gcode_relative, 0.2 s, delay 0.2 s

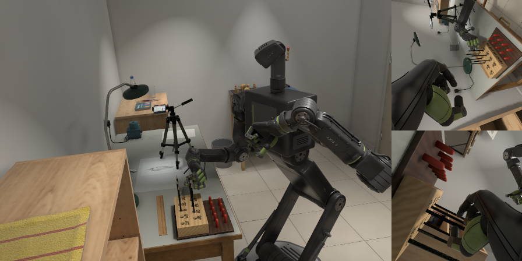R 428 -110 119, 86 46 -23, -47 88 -1, 9, tips 17 30 107, 18 64 108, 7 44 72, -10 40 62, -21 39 57. L 374 263 400, 65 -18 -74, 28 96 1, 10, tips 18 -29 106, 18 -64 108, 7 -44 74, -10 -40 66, -21 -39 60. Base. Camera 952 1002 837, -43 -83 -34, -87 49 -8

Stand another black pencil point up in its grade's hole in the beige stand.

T1 G91 G1 X-34.6 Y-36.3 Z5.7 A2.8 B2.6 C-3.6 S9.1
T1 M100 (ring) 0.1 0.1 1.6
T2 G91 G1 X-0.6 Y-0.2 Z0.3 A0.0 B0.0 C0.0 S9.8
